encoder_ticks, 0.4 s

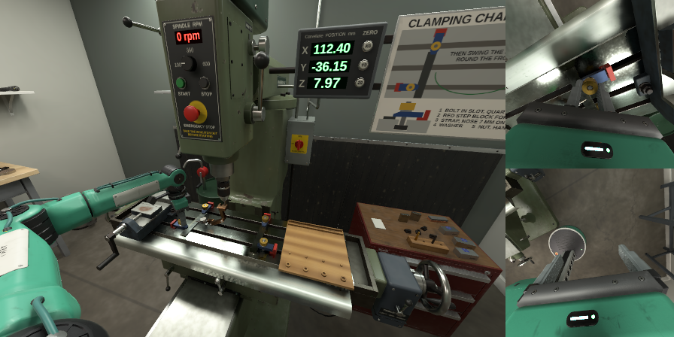R joints 162 71 -124 110 -57 115 -140, 393 -422 381, 0 0 -100, 0 -100 0, 110. L joints 54 84 -56 91 86 -88 -16, 498 627 41, 1 0 -100, 38 92 1, 29. Torso joints 676. Base. Head 32 24. Camera 132 50 552, 77 48 -41, 53 -85 0
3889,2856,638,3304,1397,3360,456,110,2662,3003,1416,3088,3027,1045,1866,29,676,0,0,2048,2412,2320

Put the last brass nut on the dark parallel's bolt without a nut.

3888,2857,638,3305,1396,3359,456,110,2676,3005,1396,3091,3029,1049,1261,0,677,0,0,2048,2412,2320
